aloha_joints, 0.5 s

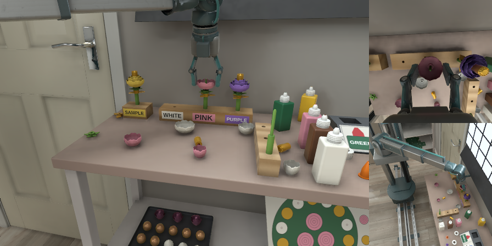R joints -45 93 185 189 11 -82 -45, 636 649 926, 0 26 -97, 100 0 0, 56. Torso joints 615. Base. Camera 737 -37 1077, -22 90 -38, 97 23 -1
[-0.788, 1.620, 0.185, 0.189, 0.188, -1.438, -0.793, 0.58, 0.615, 0.000, 0.000, 0.000]

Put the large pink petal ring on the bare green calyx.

[-0.788, 1.616, 0.185, 0.189, 0.190, -1.436, -0.803, 0.69, 0.615, 0.000, 0.000, 0.000]
